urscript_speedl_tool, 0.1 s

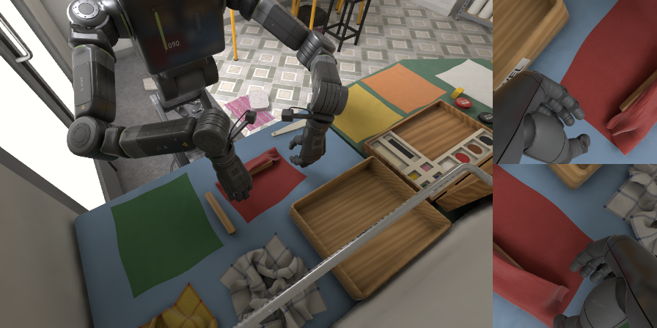R -48 580 352, -23 90 38, 62 44 -65, 57, tips 15 11 124, 21 83 125, 4 83 125, -13 84 122, -28 85 109. L 133 587 452, -30 82 50, -19 -56 81, 18, tips 15 -30 124, 21 -63 125, 4 -63 125, -12 -63 122, -28 -66 109. Base. Camera 663, -2 82 57, 100 2 0

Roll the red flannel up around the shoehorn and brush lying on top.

speedl(in_tool([0.093, -0.074, 0.025, -0.71, -0.13, 0.18]), a=5) # right
rq_move(102) # right
set_thumb([0.000, 0.000, 0.000]) # right
set_index([0.000, 0.000, 0.000]) # right
set_middle([0.000, 0.000, 0.000]) # right
set_ring([0.000, 0.000, 0.000]) # right
set_little([0.000, 0.000, 0.000]) # right
speedl(in_tool([-0.054, 0.040, -0.006, 0.37, -0.10, -0.01]), a=5) # left
rq_move(207) # left
set_thumb([0.000, 0.000, 0.000]) # left
set_index([0.000, 0.000, 0.000]) # left
set_middle([0.000, 0.000, 0.000]) # left
set_ring([0.000, 0.000, 0.000]) # left
set_little([0.000, 0.000, 0.000]) # left
set_base([0.000, 0.000, 0.00])
